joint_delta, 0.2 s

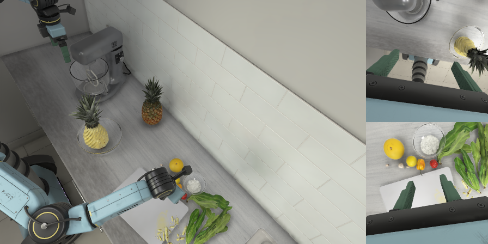R joints 44 68 -24 67 -104 81 159, 491 -614 922, 40 7 -91, 14 -99 -1, 53. L joints 124 14 -93 84 -57 99 -107, 397 16 1164, 0 0 -100, 0 -100 0, 110. Torso joints 233. Camera 216 -851 1763, 46 43 -78, 77 -62 12

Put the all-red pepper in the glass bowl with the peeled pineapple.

R571445462407424513530500
